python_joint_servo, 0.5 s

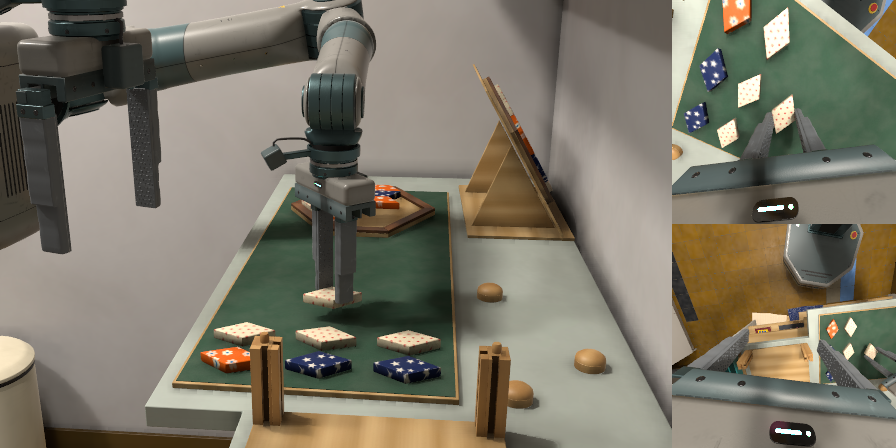R joints 120 46 -92 118 -62 97 -107, 475 -218 263, 0 0 -100, 0 100 0, 128. L joints 103 35 -106 111 -83 79 -52, 558 151 54, 0 0 -100, -81 59 0, 40. Torso joints 589. Base. Camera 940 -812 500, -35 88 -32, 93 37 0
right.servo_j([2.099, 0.809, -1.606, 2.059, -1.084, 1.702, -1.865])
right.gripper.move(0.128)
left.servo_j([1.798, 0.612, -1.849, 1.941, -1.452, 1.370, -0.905])
left.gripper.move(0.040)
torso.move(0.589)
base.move(0.000, 0.000, 0.000)

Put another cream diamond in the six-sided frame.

left.servo_j([1.872, 0.859, -1.900, 2.050, -1.443, 1.397, -0.660])
left.gripper.move(0.001)
